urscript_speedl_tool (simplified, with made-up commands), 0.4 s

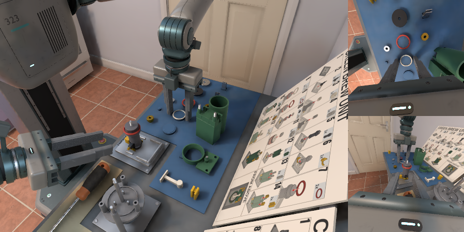R -195 452 378, 76 34 55, 58 0 -81, 46. L -7 521 548, 0 100 0, 87 0 -49, 54. Camera 538, -3 70 72, 100 4 0

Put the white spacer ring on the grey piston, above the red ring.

right: speedl(in_tool([0.000, 0.000, 0.000, 0.00, 0.00, 0.00]), a=5)
right: rq_move(164)
left: speedl(in_tool([-0.001, 0.001, -0.005, 0.00, 0.00, 0.00]), a=5)
left: rq_move(184)
